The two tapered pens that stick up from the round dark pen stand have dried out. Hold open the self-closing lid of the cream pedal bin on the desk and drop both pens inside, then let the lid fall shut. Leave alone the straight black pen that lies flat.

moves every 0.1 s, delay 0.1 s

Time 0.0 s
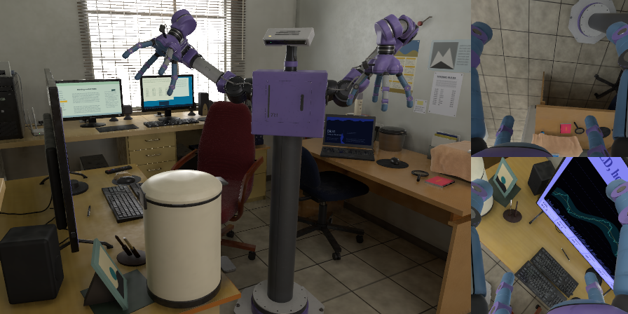C517 R415526612454573450439515578195t500390679i609500679m500609679r391500679 L638551603500600500402500520195t500610679i610500679m500390679r390500679

hold
Ri503500499r497500499
Ri513500494r487500494
Ri523500489r477500489
Ri526500486r474500486
Ri522500486r478500486
Ri516500488r484500488
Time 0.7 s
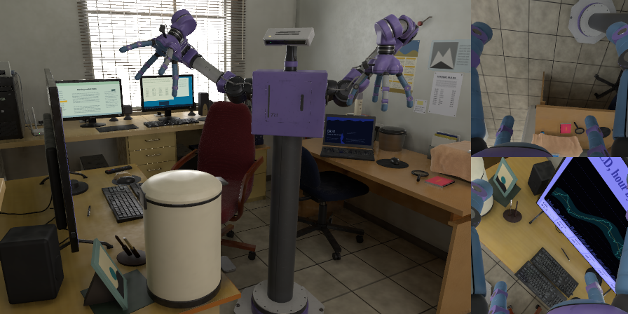C517 R415526612454573450439515578195t500390679i636500666m500609679r364500666 L638551603500600500402500520195t500610679i610500679m500390679r390500679

hold
hold
Rt500501500m500499500 L500501499t500499500i499500500m500501500r501500500
R499503497500499500500t500512500m500488500 L498506495500501503500t500488500i488500500m500512500r512500500
R497506494501498500500 L496512490499503507500i488500500m500512500r512500500
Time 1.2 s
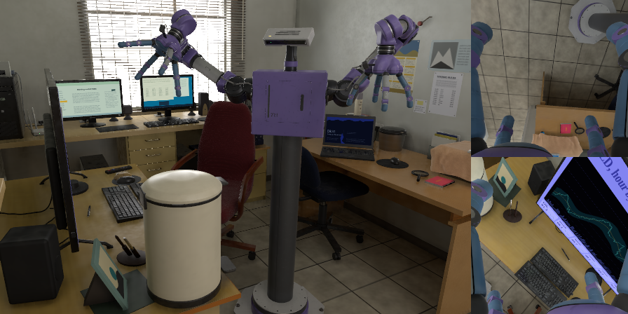C517 R415526611454573449438515577194t500393679i645500658m500606679r355500658 L638552602499600500402498520194t500607679i607500679m500393679r393500679

R496510490501497499500t500511500m500489500 L494517486499504509500t500489500i489500500m500511500r511500500
R496513488501496499500t500507499m500490499 L493520485499504509500t500494500i489500500m500511500r511500500
R493517486501495499500t500505500m500489500 L491520485498504509500t500495500i489500500m500511500r511500500
R492520483502494498500t500505500m500489500 L491520485498504510500t500495500i489500500m500511500r511500500
R492522482502494498500t500506500m500488500 L491520484498504510500t500494500i489500500m500511500r511500500
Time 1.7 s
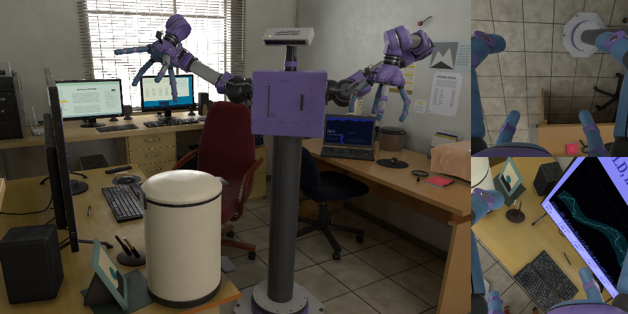C517 R412534604460575448433515572161t500407679i645500658m500588679r355500658 L633562595481598499406482528161t500593679i588500679m500412679r412500679

R492524481502493498500t500508500m500489500 L490520484498504509500t500493500i489500500m500511500r511500500
R491525481502493499500t500508500m500489500 L489520484498504508500t500492500i489500500m500511500r511500500
R491525482501493499500t500508500m500488500 L489520484498504509500t500491500i489500500m500511500r511500500
R492524483501493499500t500508500m500488500 L489520484498503509500t500491500i488500500m500512500r512500500
R492524484501494498500t500508500m500488500 L488519485498503508500t500491500i488500500m500512500r512500500
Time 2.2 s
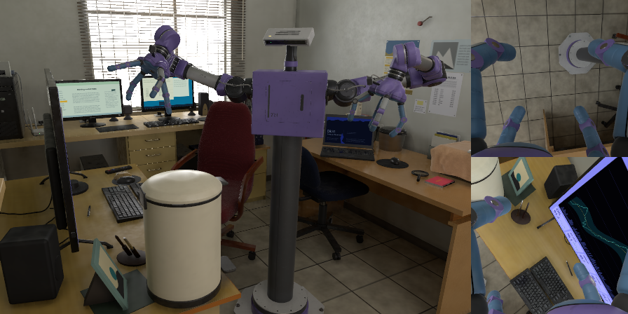C517 R408547594470578445424515563132t500419679i645500658m500571679r355500658 L627572586464593498412467535133t500580679i572500679m500428679r428500679

R493522486501494499500t500508500m500488500 L489518487498503507500t500491500i488500500m500512500r512500500
R493520487500494499500t500508500m500488500 L488517488498502506500t500491500i488500500m500512500r512500500
R493521487500495499500t500510500m500488500 L488517487498502507500t500489500i488500500m500512500r512500500
R493524487500495499500t500511500m500488500 L486519486498502508500t500488500i488500500m500512500r512500500
R492526486500494499500t500512500m500487500 L484521483498502509500t500488500i494500500m500506500r506500500
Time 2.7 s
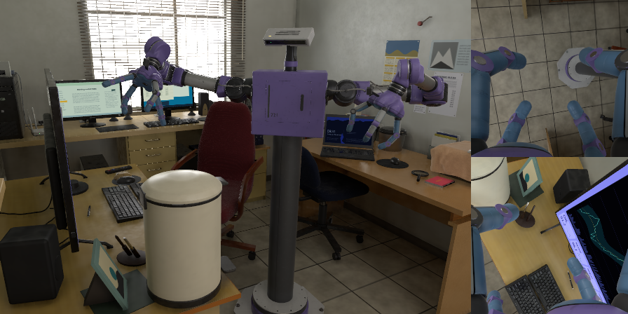C517 R405558588476579444419516556104t500432679i645500658m500555679r355500658 L621580579453588497418458540104t500567679i556500679m500444679r444500679

R492528486500493498500t500512500m500487500 L481522482498502509500t500488500i494500500m500506500r506500500
R492529486500493498500t500512500m500487500 L480523482498502508500t500487500i496500500m500504500r504500500
R492529486500493499500t500512500m500487500 L478524482497502508500t500497499i494500499m500506499r506500499
R492529487499494499500t500512500m500487500 L477526482497502509500t500490497i482500495m500518495r518500495
R493529488499494499500t500512500m500487500 L477525483497502509500t500496499i495500499m500505499r505500499
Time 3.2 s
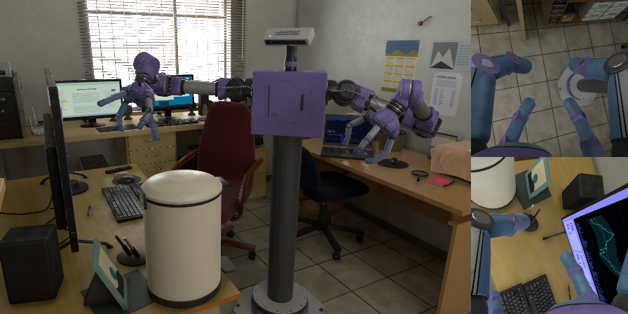C517 R401573580486580441413518545067t500450679i645500658m500537679r354500658 L611592570439579496428447544079t500552679i547500679m500453679r453500679

R492529488499494499500t500512500m500487500 L476524482498501508500t500488497i489500496m500511496r511500496
R492530489499494499500t500513500m500493499 L475524482498501508500t500501502i509500503m500491503r491500503
R493531489499494499500t500512500m500493499 L474525483497501508500i509500502r491500502
R494531490499494500500t500513500 L473526483497500507500t500505502i510500503m500490503r490500503
R494531490498494500500t500507500m500498500 L471526482497500507500
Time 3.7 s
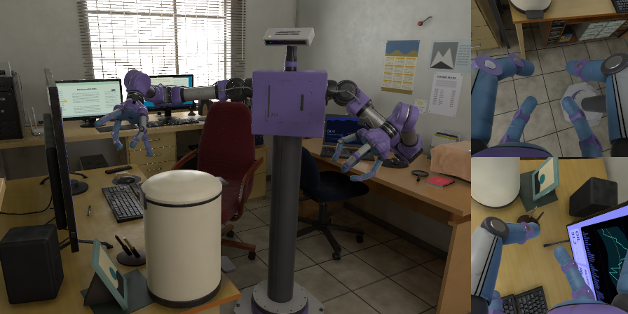C517 R398590574495579439408520534031t500471679i645500658m500522679r354500658 L596606560427568494439438549074t500547679i546500679m500454679r454500679

R493531491498495500500t500506497i498500502m500489495r502500502 L470526482497501507500
R494531492498495499500t500505500i501500499m500499500r500500499 L468527482498501507500
R494531492498495499500t500507497i498500502m500491496r502500502 L465528482498500506500
R495532492498495500500t500513494i496500504m500484491r504500504 L463528482497500506500
R495532492498495500500t500500501i502500498m500504502r496500496 L460528481497500506500
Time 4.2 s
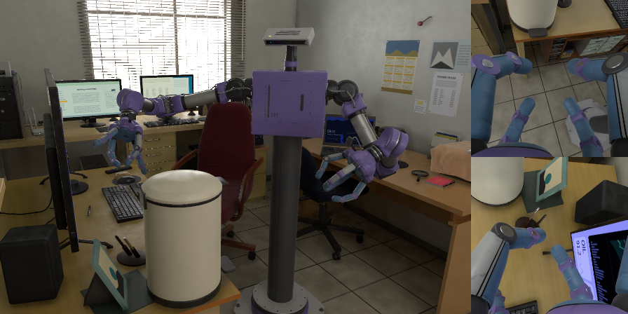C517 R395607570502577436405522524010t500483676i643500660m500512675r358500661 L578621550418557493448433553076t500548679i548500679m500452679r452500679

R495532493498495500500r496500496 L458529481498500505500
R495531494498495500500r496500496 L457529482498501504500
R496531494498495500500 L457528483498501503500
R496532494498496500500 L456528483498501502500
R496533495498496500500 L455526484497501501500
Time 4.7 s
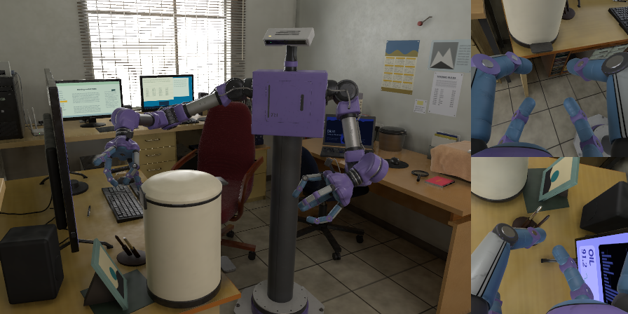C517 R393624566508575434404523514022t500479679i646500657m500520679r354500657 L555636540414551494455431556076t500548679i548500679m500452679r452500679

R497533495498496501500 L455526485497501501500
R498532495498496501500 L454525485
R498532495498496501500 L453525486498501499500
R497532496498497501500 L453524488497501499500
R498531496498497501500 L453524489497501498500
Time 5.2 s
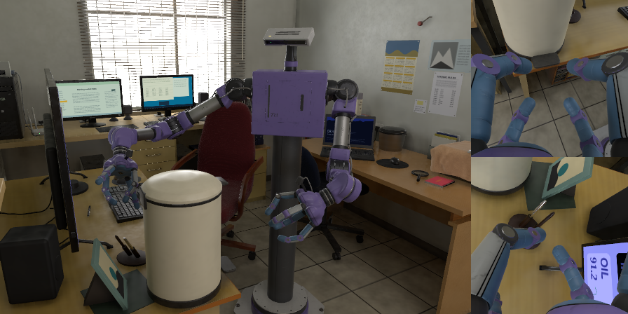C517 R391641563512572432403522506022t500479679i646500657m500520679r354500657 L530649533413550495458433560076t500548679i548500679m500452679r452500679

R498529497498497501500 L454524490497501498500
R498525497 L456521490497502497500
R499520497499498500500 L460519492497501497500
R500515498 L468514494498500498500
R499512499499499501500 L478511496498500498500
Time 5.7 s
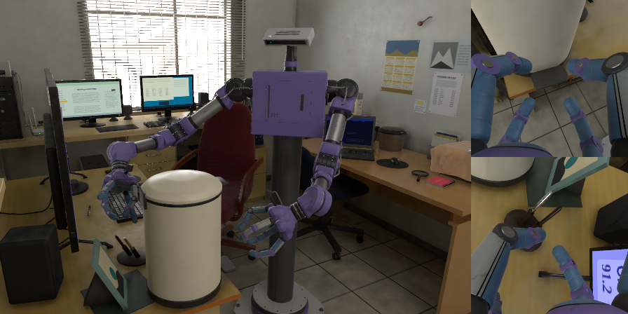C517 R391653562515571431402522501022t500479679i646500657m500520679r354500657 L507660529415553496458437565076t500548679i548500679m500452679r452500679

L490506496
R500502500500500500500
hold
hold
hold
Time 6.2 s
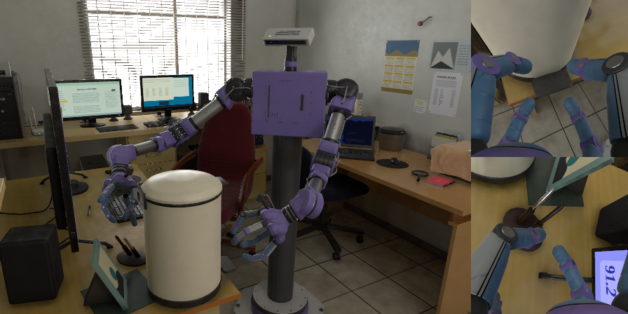C517 R391655562515571431402521500022t500479679i646500657m500520679r354500657 L505661528416554495457438565076t500548679i548500679m500452679r452500679

hold
R502503493 L497504499t500494500i494500500m500506500r506500500
R504506486 L494509498500500499500t500488500i488500500m500513500r512500500
R506510479 L491512497t500488500i488500500r512500500
R505512476 L491512497500500499500t500488500i487500500m500513500r513500500
R504512475 L491512498500500498500t500488500i487500500m500513500r513500500
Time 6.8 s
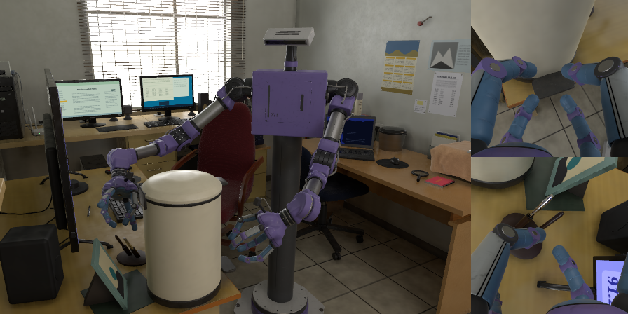C517 R393658554515570431402521500022t500479679i646500657m500520679r354500657 L502666527416555495456438565051t500535679i536500679m500464679r464500679

R504511477 L492511498t500488500i487500500m500513500r513500500
R503510480 L492511499499500499500t500488500i487500499m500514499r513500499
R502509482 L493511500500500499500t500488500i487500499m500513499r513500499
R501508485 L493510500500500498500t500494497i491500495m500510495r509500495
R501506488 L493510501t500496500i496500500m500505500r504500500
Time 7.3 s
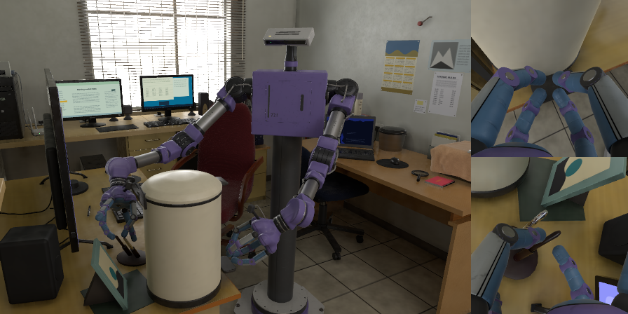C517 R394664543515571431402521500022t500479679i646500657m500520679r354500657 L498672527418557496455440566015t500517679i518500678m500483678r482500678

R501503493 L493510501499500498500t500494497i492500496m500508496r508500496
L495508500t500486493i482500490m500518490r518500490
R500500500500501500500 L497505501t500499499i499500499m500502499r501500499
Lt500494496i490500494m500511494r510500494
Lt500503503i503500504m500496504r497500504
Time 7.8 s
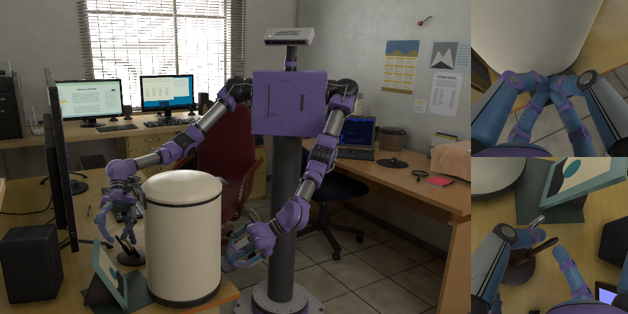C517 R394664542515571431402521501022t500479679i646500657m500520679r354500657 L495675527419558495454441566003t500512676i512501675m500490676r488501675

Lt500502501i502500501m500498501r498500501
Lt500501501i501499501m500499501r499499501
Rt500506500m500495500 L500502499t500497501i498500501m500503501r502500501
L500505499i499500502m500502502r501500502
Rt500506500m500494500 L500508499t500497501i498500501m500503501r502500501
Rt500506500m500494500 L499509500500500499500t500495500i495500500m500506500r505500500
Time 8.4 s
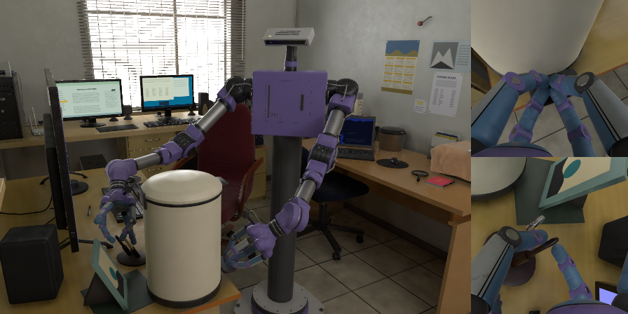C517 R394664542515571431402521501012t500485679i646500657m500516679r354500657 L495677527419558495454441566004t500513679i513500679m500489679r487501679

Rt500506500m500494500 L499510500t500494500r505499500
Rt500506499m500494499 L499512501t500493499i494499499m499504500
Rt500503498i499500501m500495497r500500501 L500515502499499499500t500494497i495498498m499503499r502497499
Rt500505496i495500504m500491494r504500504 L500517502t500491495i490498495m498507497r506496497
Rt500507495i493500506m500489493r508500506 L500518502m498506497
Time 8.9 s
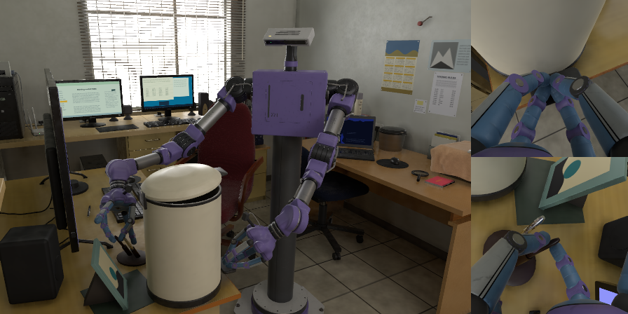C517 R394664542514570431402521501006t500488680i645500658m500513680r354500658 L495679526419559494453442566000t500513682i513502681m502493679r490504679

Rt500507496i492500506m500490494r508500506 L500518502
Ri492500506m500490495r508500506 L500517502500500498500t500491495i491498495r505495497
Ri492500506r508500506 L500516503t500492495r505494497
R500501500i492500505r508500505 L500516503500499498500m497504496r504494497
Ri492500505r508500505 L501515503i492499496m497504497
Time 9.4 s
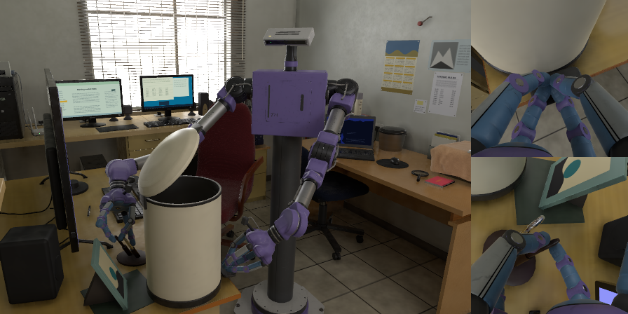C517 R394664542515570431402521501005t500488679i633500667m500513679r367500668 L495683526420559494452442566000t500513681i513503681m502494679r490504679

Rt500507496i492500505r508500505 L501513503
Ri492500505r508500505 Lt500493496m496504497r503494498
Ri492500505r508500505
Ri491500504r509500504 L502508502500500499500t500494496i493499496r503494498
Ri492500504r508500504 Li493500496
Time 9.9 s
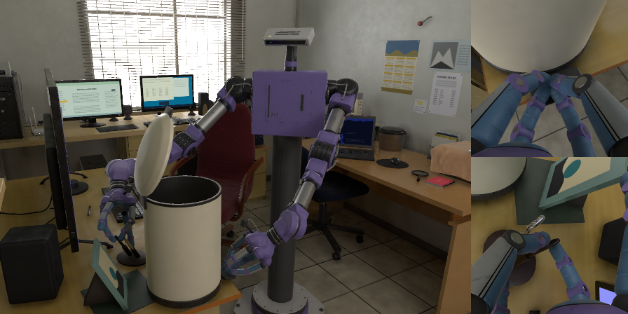C517 R394664542515570431402521501005t500488679i621500674m500513679r379500674 L495685526420560493452443566000t500513680i513503680m501493678r490503678

Lr502493498
Lt500494497m497503498
Li494500496
R499497498 Lr501492499
R497490494 Lt500495497
R496483490 Li494500497
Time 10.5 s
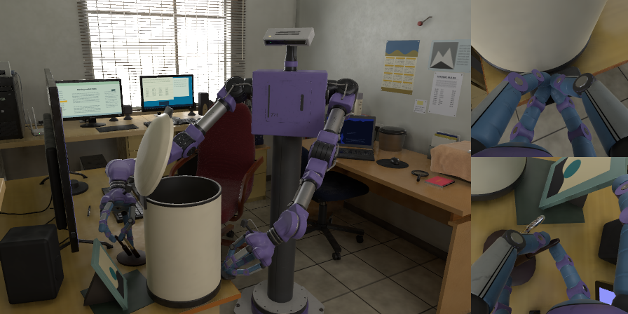C517 R394663541515570431402521501005t500488679i616500677m500513679r384500677 L495685526420560493452443566000t500513680i513503680m501493678r489503677

R496480488
R495477487 Lm498502498
R495472486500500501500
R496465488499499502500
R499457490497497503500 Lm498502499
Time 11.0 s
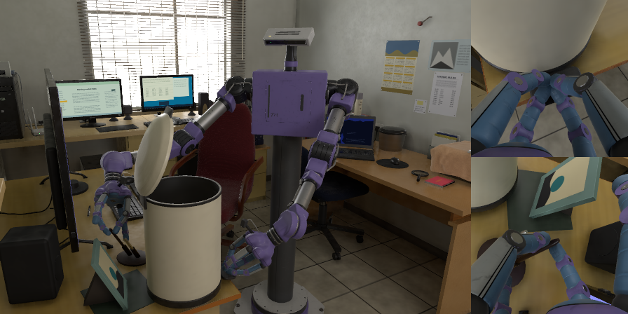C517 R392651535514570430402520501005t500488679i616500677m500513679r384500677 L495685526420560493452443566001t500513680i513503680m502493677r490503677

R503449494496496503500 Li495501497
R507445499496495503500
R510445504497495503500
R513446507497495503500
R515447509497495503500 Lm499502499
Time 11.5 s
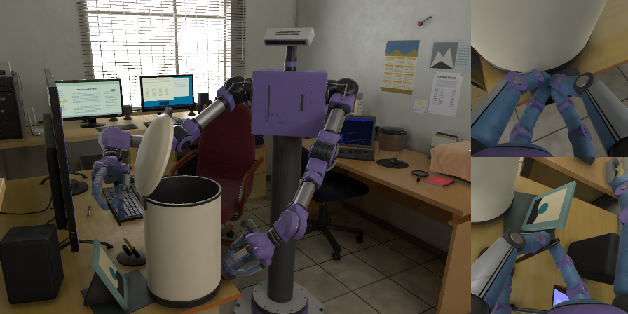C517 R395623534515567427401514492005t500488679i616500677m500513679r384500677 L495685526420560493452443566001t500513680i513503679m502493677r490503677

R516447511497494502500
R518448512497494502500 Lm499501499
R519449513497495502500
R520449513497495503500
R521450513497494503500
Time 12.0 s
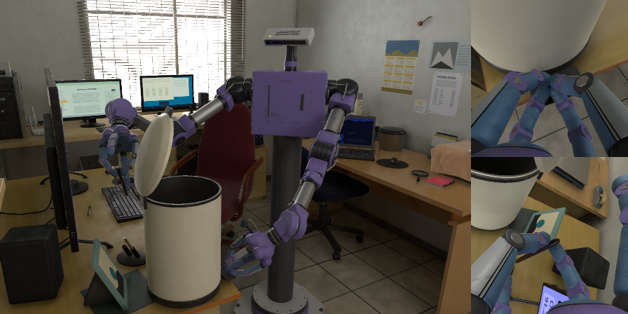C517 R404596541518564425402508483005t500488679i616500677m500513679r384500677 L495685526420560493452443566001t500513680i513504679m502493677r490503677

R523451513497494503500
R526452513497494503500 Li495501497m499501499
R531454512497494503500
R535458511497493503500
R540463509496493504500
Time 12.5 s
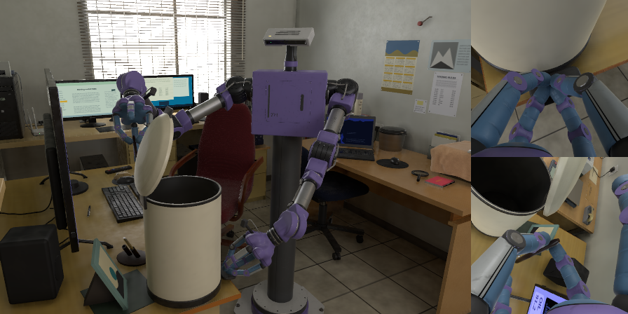C517 R419570548521561423404501473005t500488679i616500677m500513679r384500677 L495685526420560493452443566001t500513680i513504679m502492677r490503677

R545469506495492504500
R550476501495492504500 Lm500501500
R553484496494491504500 Li496502498
R554492490493491504500
R553498485492491504500
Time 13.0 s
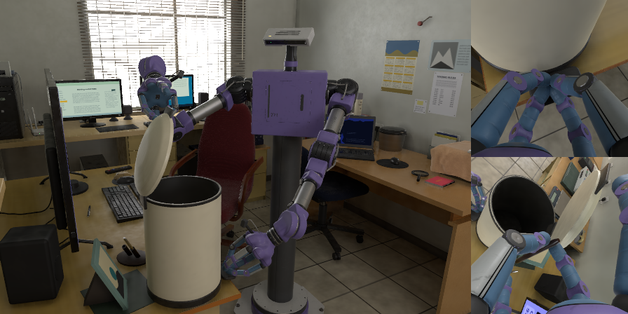C517 R444557549528555421409490461005t500488679i616500677m500513679r384500677 L495685527420560493452443566001t500513680i514504679m502492677r490503677

R550503477492492503500
R546508470492492502500 L502506502m500500499
R540515464492493502500
R532521460493494501500t500506497m500489494
R524528459495496501500
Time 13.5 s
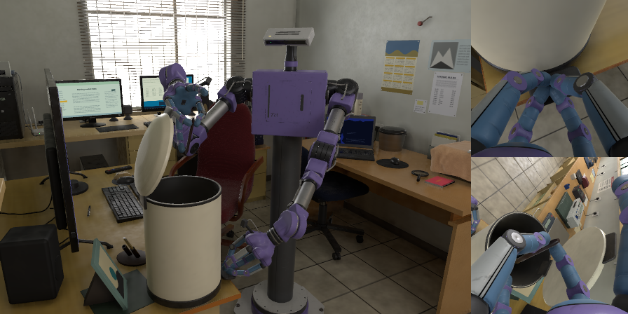C517 R469560535536545419416479451005t500488679i616500677m500513679r384500677 L495685527420560493452443566002t500513680i514504679m503492676r490502676

R515535459498497501500
R506539462501498501500
R499541468503499500500
R495538476504500500500
R494530483504501500500
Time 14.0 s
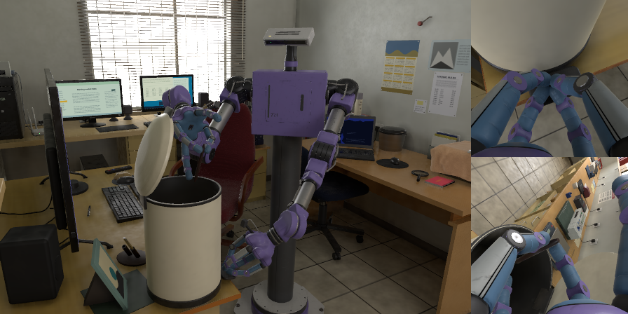C517 R474579516540545421419478446005t500488679i616500677m500513679r384500677 L495685527420560493452443566002t500513680i514504679m503491676r490502676

R495519490
R497508496
hold
hold
hold
